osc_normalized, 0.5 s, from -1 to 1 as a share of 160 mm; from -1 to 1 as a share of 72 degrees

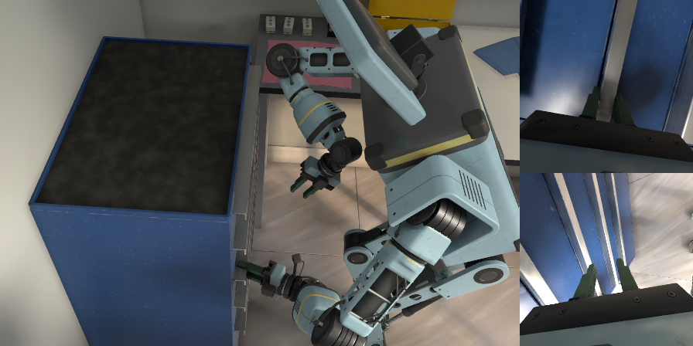R 325 -111 709, 53 0 -85, -85 -1 -53, 36. L 479 116 623, 94 -34 1, 1 0 -100, 24. Base. Camera 406 990 1961, 3 -68 -73, -100 -6 3

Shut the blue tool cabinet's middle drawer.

[0.000, 0.000, 0.000, 0.000, 0.000, 0.000, 0.35, -0.002, 0.005, -0.013, 0.009, -0.005, 0.007, 0.17, 0.000, 0.000, 0.000]
